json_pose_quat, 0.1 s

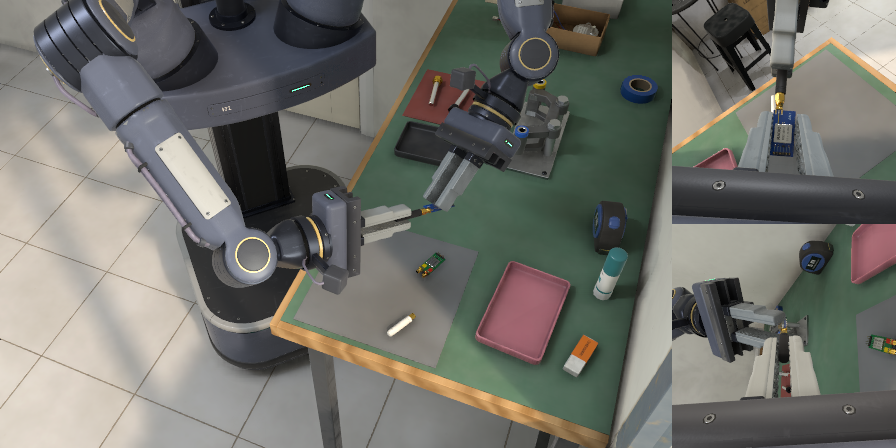R 584 64 158, -8 97 -21, 33 -17 -93, 9. L 569 132 153, 34 -74 -58, -93 -16 -34, 19. Camera 1129 -208 863, -62 20 -76, 37 93 -5
{"right": {"position": [0.584, 0.064, 0.158], "rotation": [0.624, -0.762, -0.156, -0.075], "gripper": 0.009}, "left": {"position": [0.569, 0.132, 0.153], "rotation": [0.159, 0.629, -0.629, 0.427], "gripper": 0.019}}

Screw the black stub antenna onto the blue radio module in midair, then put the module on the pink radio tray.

{"right": {"position": [0.585, 0.064, 0.158], "rotation": [0.626, -0.774, -0.095, -0.026], "gripper": 0.020}, "left": {"position": [0.568, 0.132, 0.153], "rotation": [0.160, 0.628, -0.630, 0.428], "gripper": 0.000}}
